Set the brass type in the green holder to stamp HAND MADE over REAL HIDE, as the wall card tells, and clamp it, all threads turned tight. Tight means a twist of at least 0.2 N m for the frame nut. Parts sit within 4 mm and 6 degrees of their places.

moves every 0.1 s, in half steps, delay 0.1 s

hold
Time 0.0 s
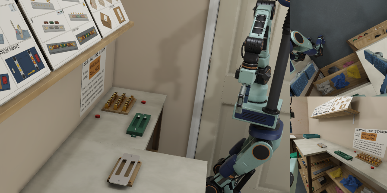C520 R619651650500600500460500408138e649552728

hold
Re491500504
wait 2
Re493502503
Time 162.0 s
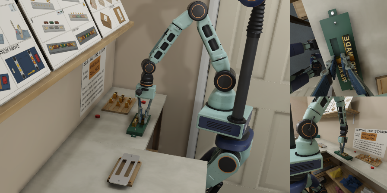C520 R516702712500600498402501519015e566560720

R499500502500500500510
R499500502500500500506
R500500500
hold
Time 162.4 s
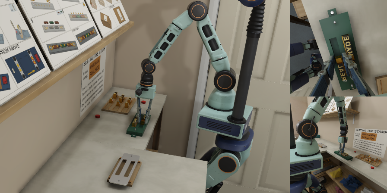C520 R516702712501600498402501519021e566560720

R500494500
R501472503503500499500
R500452507503500499503
R493446519
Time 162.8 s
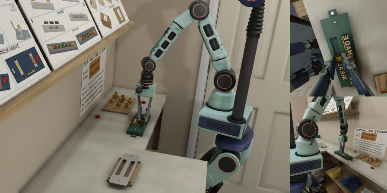C520 R516698712501600499402501519021e568559719

R480452540
R462464573
R449476598
R446490610
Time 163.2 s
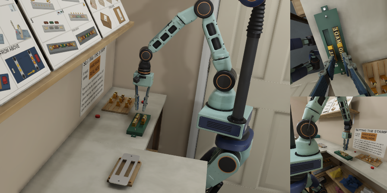C520 R510688724501600499402501519024e573557721

R443498615
R442500617
R441500619
R443502615
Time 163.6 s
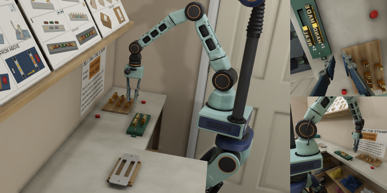C520 R498688749501600499402502519024e566563732

R443506615503500502500e464548558
R446512607
R451520595
R468530563
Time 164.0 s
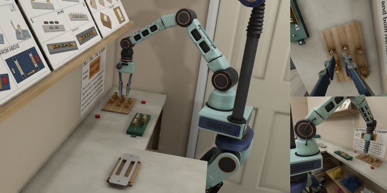C520 R487689774501600499402501519024e558574744

R485530533
R493516512
hold
hold
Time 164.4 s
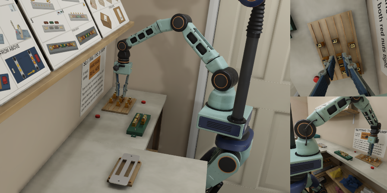C520 R483694780501600500402501519024e553581749

hold
hold
R501514503
R500526504
R501532503
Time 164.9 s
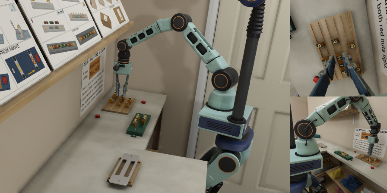C520 R483695780500600500402500519024e553581749

R500526500
R500516500
hold
hold
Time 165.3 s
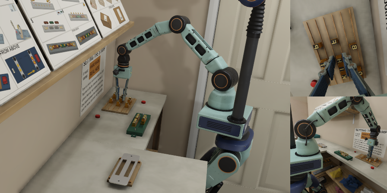C520 R483700781501600500402501519024e551584750

R500500500500500500488
hold
hold
hold
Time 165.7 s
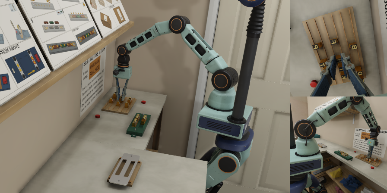C520 R483701781501600500402501519015e551584750

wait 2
R500484500500500500496
R500470500
R500462500
R502460497
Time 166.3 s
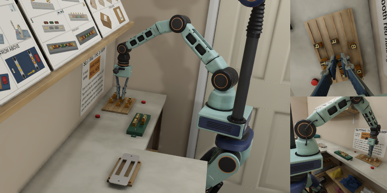C520 R483696781500600500402500519015e552581749

R508458484
R517458461
R532470428
R546480399
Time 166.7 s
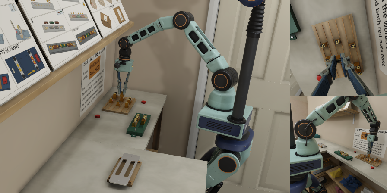C520 R485689777500600500402500519015e556576746

R552490382
R553494383
R554500378e538460453
R554500378
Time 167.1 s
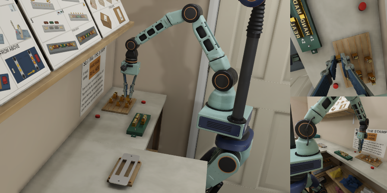C520 R497686750500600501402500519015e567562731

R553500383
R553502383
R554508381
R549516389
